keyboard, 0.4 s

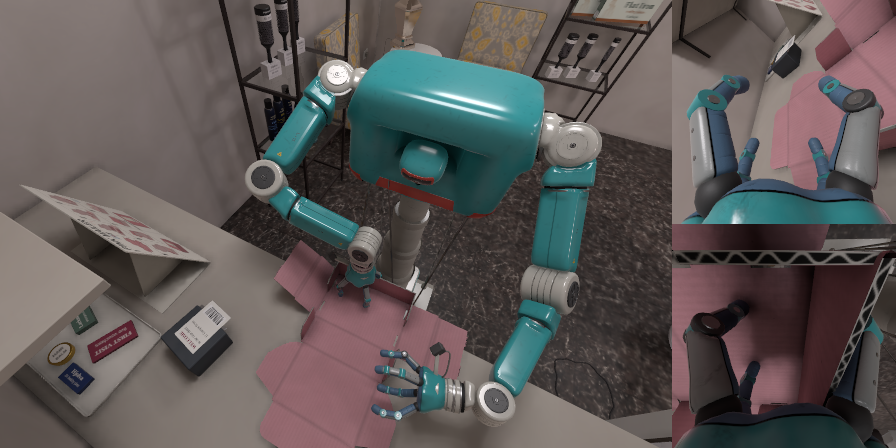R 75 833 415, -1 100 -4, 95 2 31, 96, tips 0 -55 123, 54 0 123, 0 54 123, -53 0 123. L 104 716 145, -96 16 23, 25 8 97, 96, tips 0 54 124, 54 0 123, 0 -55 123, -54 0 123. Base. Camera 1696, 1 79 62, 100 -1 0

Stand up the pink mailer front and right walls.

R> x1 index 1 0 1 ring -1 0 0 L> a7 f34 w16 i1 q1
